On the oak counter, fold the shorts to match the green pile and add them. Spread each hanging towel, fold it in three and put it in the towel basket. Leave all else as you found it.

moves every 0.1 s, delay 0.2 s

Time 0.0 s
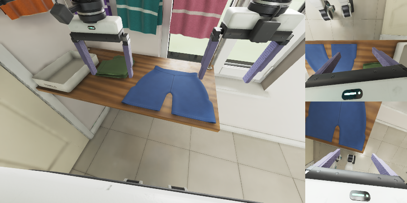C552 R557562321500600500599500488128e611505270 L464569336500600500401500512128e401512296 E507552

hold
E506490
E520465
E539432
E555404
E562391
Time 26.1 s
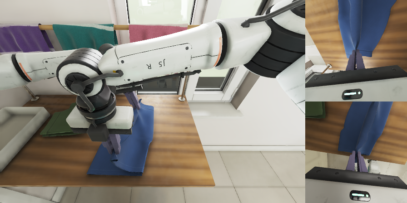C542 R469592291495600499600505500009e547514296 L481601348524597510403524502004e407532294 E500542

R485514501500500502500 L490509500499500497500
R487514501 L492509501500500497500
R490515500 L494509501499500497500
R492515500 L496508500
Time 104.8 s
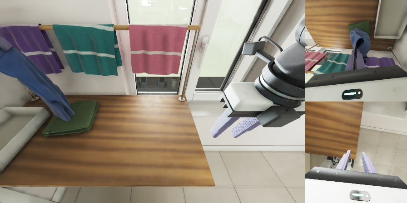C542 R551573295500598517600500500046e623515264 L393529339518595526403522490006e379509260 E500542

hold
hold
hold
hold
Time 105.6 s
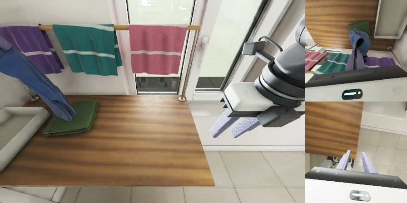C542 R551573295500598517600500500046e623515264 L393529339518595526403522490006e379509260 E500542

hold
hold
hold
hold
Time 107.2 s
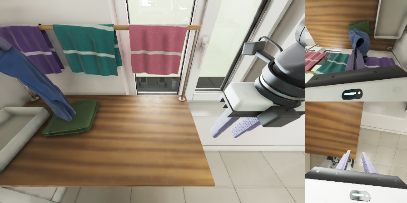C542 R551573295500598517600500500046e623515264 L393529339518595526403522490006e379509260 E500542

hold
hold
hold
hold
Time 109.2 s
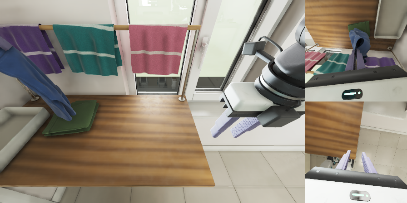C542 R551573295500598517600500500046e623515264 L393529339518595526403522490006e379509260 E500542

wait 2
L500499500501500500500
L497496502503500501500
L493493503505499502500
L488490505508497504500e495499490
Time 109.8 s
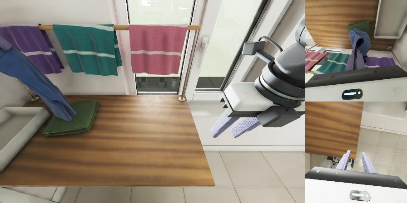C542 R551573295500599517600500500046e623515264 L392529340518594528403521491006e379509260 E500542

L485489506510497505500e494498488
L485490506508497505500
L485492506506497504500
L487496505504498503500
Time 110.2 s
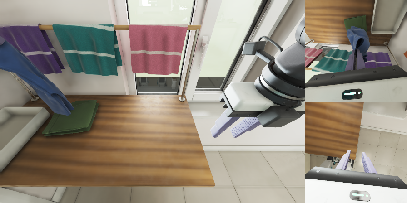C542 R551572295500598517600500500046e623515265 L386524342510591540402516489006e377508256 E500542

L489499504
L489501504501499501500
L490501504
L491502503500499501500
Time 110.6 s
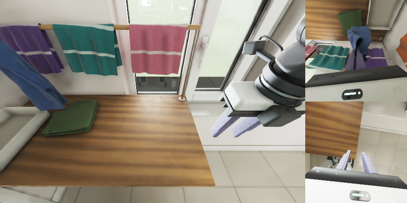C542 R551572295500598517600500500046e623515264 L381523344507590543402514487006e377509255 E500542

L492502503500499501500
L494503502500499502500
L496503501
L499504500
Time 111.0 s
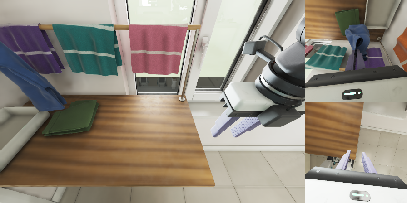C542 R551573295500598517600500500046e623515264 L377525345504590543402511486006e377509256 E500542

L503506500498500501500
L507509500497501501500
L510511500496501501500
L512512500495501501500
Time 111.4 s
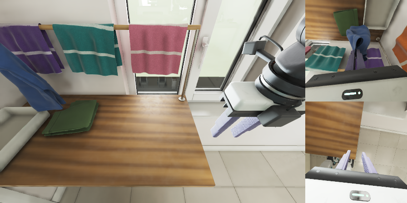C542 R551572295500598517600500500046e623515264 L378527346503591542402510486006e377509256 E500542

L515512500494501501500
L515513500494501500500
L516513500495502500500
L517512499495502501500
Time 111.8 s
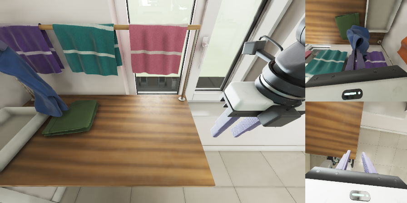C542 R551573295500599517600500500046e623515264 L384533346503594533401508487006e379509260 E500542

L519512500495501501500
L522513500495501501500
L524513500495502501500
L526513500496502501500
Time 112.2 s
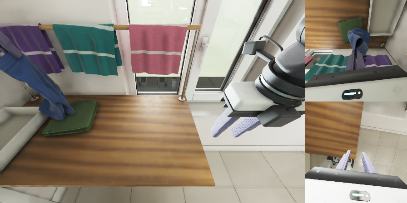C542 R551573295500598517600500500046e623515264 L392538346502596527401505488006e381510263 E500542

L527514500496501501500e506497507
L525515499496501501500
L524514499496501501500
L523516500496500501500
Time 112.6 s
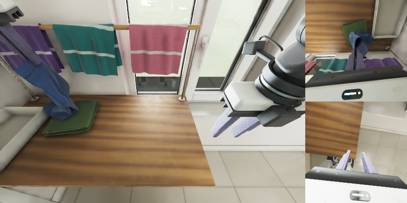C542 R551573295500598517600500500046e623515264 L403545346500598520401503490006e383509267 E500542

L523518500497500502500
L523520500497500503500
L523520500497500504500
L522520500497500504500
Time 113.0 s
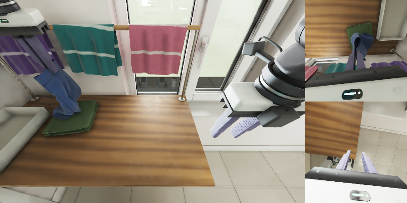C542 R551573295500598517600500500046e623515265 L415554346497599514401498490006e387510271 E500542

L519518500498499503500
L513514499498499502500
L508508499499500502500
L504504500
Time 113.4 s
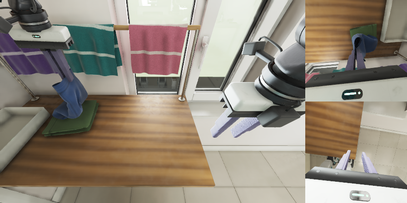C542 R551573295500599517600500500046e623515264 L422561345492599511401493489006e391511276 E500542

hold
hold
hold
hold
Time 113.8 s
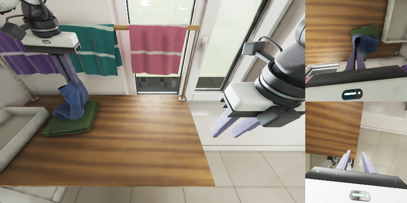C542 R551573295500598517600500500046e623515264 L424563345490599510401491489006e391511276 E500542

hold
L503502499499500501500
L506504498
L509508497499500502500
L512511496498501503500
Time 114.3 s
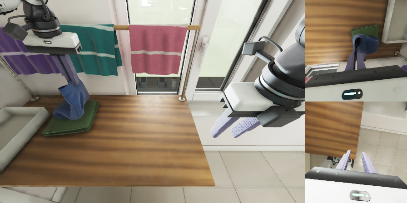C542 R551573295500599517600500500046e623515264 L426564345489599509401490489006e392511277 E500542

L516514495497501504500
L519516494497500505500e514498510
L521518494497500505500e516498511
L522519494497501504500
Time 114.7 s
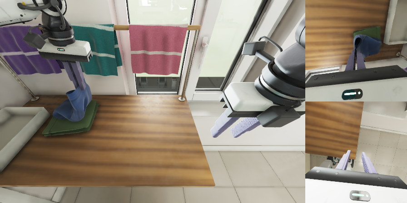C542 R551573295500599517600500500046e623515264 L432570343483598505402484490006e396511281 E500542

L522520494497501504500
L521519494497501505500
L520517495498501505500
L519516496499500504500
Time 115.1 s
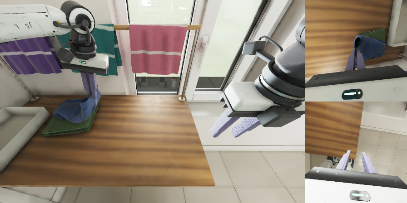C542 R551573295500598517600500500046e623515264 L443580340475597501403475493006e404512287 E500542

L518515496499500503500
L517515496499501503500
L518516497499501504500
L519516497499501504500
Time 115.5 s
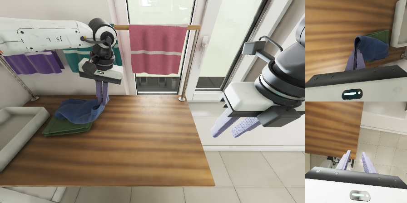C542 R551573295500598517600500500046e623515265 L451587338469595500405469494006e412514291 E500542

L519516497499501504500
L518516497500501504500
L518516498500500504500
L518516498499500503500
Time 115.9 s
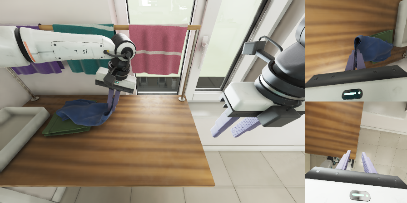C542 R551573295500598517600500500046e623515264 L458593337464593499407464495006e422517296 E500542

L517514498500501503500
L515512498500501503500
L513510498500501503500
L510509498
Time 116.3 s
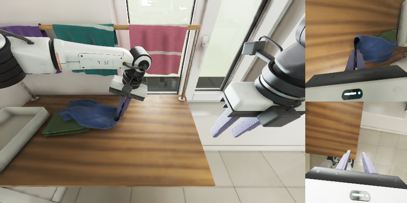C542 R551573295500598517600500500046e623515265 L466600336458591499409458496006e431521299 E500542

L507507499500500501500
L504504500
L502502500
hold
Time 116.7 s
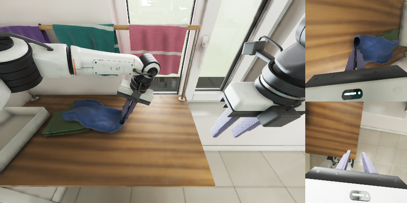C542 R551573295500598517600500500046e623515264 L469603336457590499410457497006e435523300 E500542

hold
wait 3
L500499500500500501500
hold
hold
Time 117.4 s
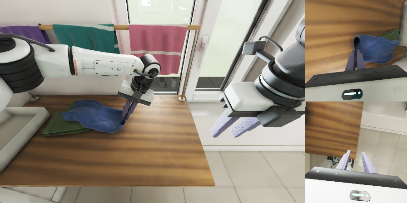C542 R551573295500598517600500500046e623515264 L469603336456590499410456497006e436523300 E500542

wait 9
L501502502
L502503506499499501500
L503505511499498502500
L504507514500497502500
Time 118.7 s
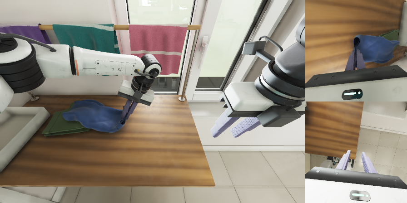C542 R551573295500598517600500500046e623515265 L469603337456590498410456497006e438524300 E500542

L505508516501497502500
L506508516501497503500
L505509513500498503500
L505509510500499503500
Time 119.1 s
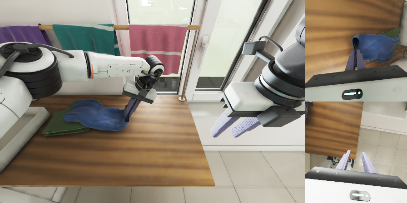C542 R551573295500598517600500500046e623515265 L471606343453588496412453493006e447530301 E500542

L505508507500500503500
L505508504501500503500
L504507502501500502500
L503505501500500501506
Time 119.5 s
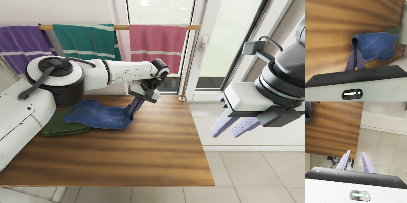C542 R551573295500598517600500500046e623515265 L473610347449586494415449491006e456535300 E500542

L503502501500500501500
L504499501500501501518
L504497501
L504497500500500500522
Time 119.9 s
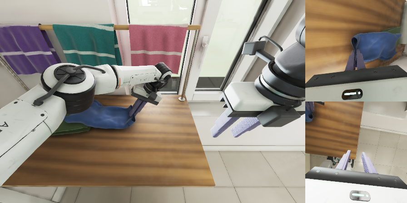C542 R551573295500598517600500500046e623515264 L475612347447585494416447491006e460537299 E500542

L504496500
L504494501
L505491501501499499500
L507487500501499497505
